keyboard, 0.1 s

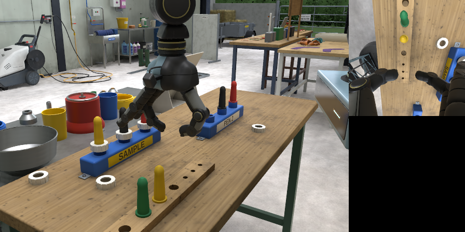R -4 276 718, 1 100 0, -86 0 52, 39, tips 0 -32 158, 30 122 159, 0 30 160, -30 124 157. Base. Camera 425, 0 31 95, 100 0 0

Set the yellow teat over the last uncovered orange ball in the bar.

> a6 f2 s16 x1
